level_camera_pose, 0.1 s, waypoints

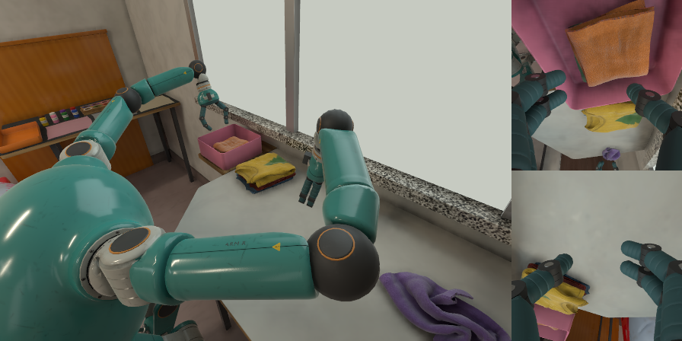R 121 462 559, -11 96 27, -50 18 -85, 49, tips 0 -34 145, 12 33 147, -12 33 147. L -203 446 1041, 24 93 -28, 89 -10 44, 63, tips 0 40 146, 12 -39 147, -12 -40 147. Base. Camera 598, -4 56 83, 100 8 0
R530616390489596527450518415049t500500500i500500500m500500500 L449611510524593472589490544063t500500500i500500500m500500500 B500500500

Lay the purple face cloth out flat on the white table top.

R533615386490597524462519409050 L451608504524593472589490544057t500499500
